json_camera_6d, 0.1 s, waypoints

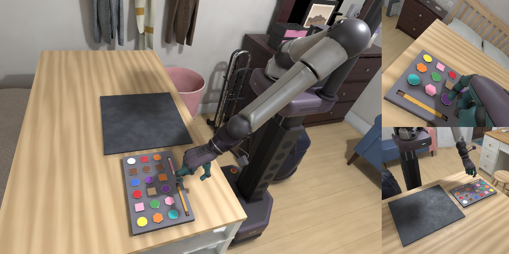R 2 175 755, -20 79 58, -94 1 -34, 38, tips 14 10 114, 15 83 114, 6 44 73, -10 41 64, -22 40 58. Base. Camera 1591, 14 -75 -64
{"arm": {"position": [0.002, 0.175, 0.755], "rotation": [0.275, 0.611, -0.743, -0.940, 0.010, -0.340], "gripper": 0.038, "thumb": [0.014, 0.010, 0.114], "index": [0.015, 0.083, 0.114], "middle": [0.006, 0.044, 0.073], "ring": [-0.010, 0.041, 0.064], "little": [-0.022, 0.040, 0.058]}, "base": [0.000, 0.000, 0.000]}

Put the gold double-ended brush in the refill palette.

{"arm": {"position": [0.049, 0.109, 0.765], "rotation": [0.266, 0.646, -0.715, -0.953, 0.064, -0.297], "gripper": 0.038, "thumb": [0.015, 0.011, 0.113], "index": [0.015, 0.083, 0.114], "middle": [0.006, 0.044, 0.074], "ring": [-0.010, 0.040, 0.066], "little": [-0.021, 0.040, 0.059]}, "base": [0.000, -0.001, 0.000]}
